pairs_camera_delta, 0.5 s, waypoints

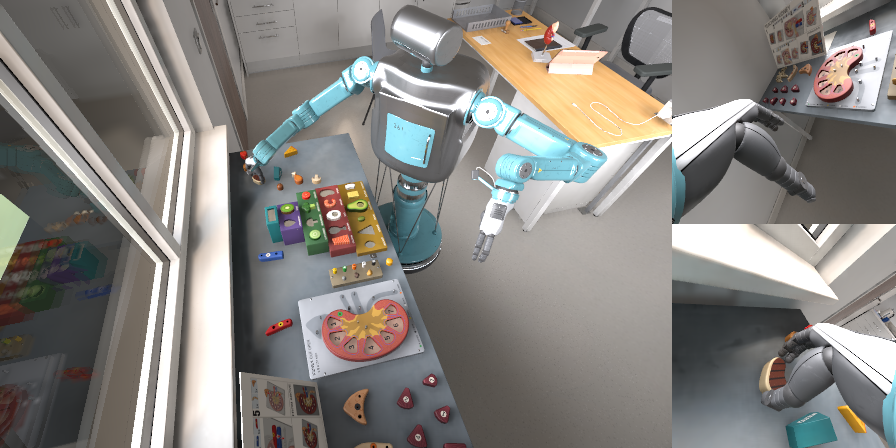R -347 -208 1445, 3 61 79, -67 -58 47, 60, tips 15 9 125, 24 85 126, 7 84 126. L 413 49 940, 3 61 79, 37 -74 56, 96, tips 15 12 123, 21 -106 124, 4 -106 125. Base. Camera 1032, -4 -61 -79

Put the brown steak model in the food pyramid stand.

R: position x=+0 y=+5 z=+6 rotation rx=+0.0 ry=-0.1 rz=+0.0 grip=-20 thumb thumb_x=+0 thumb_y=+2 thumb_z=+0 index index_x=+0 index_y=-6 index_z=+0 middle middle_x=+0 middle_y=-5 middle_z=+0 | L: position x=+0 y=+0 z=+0
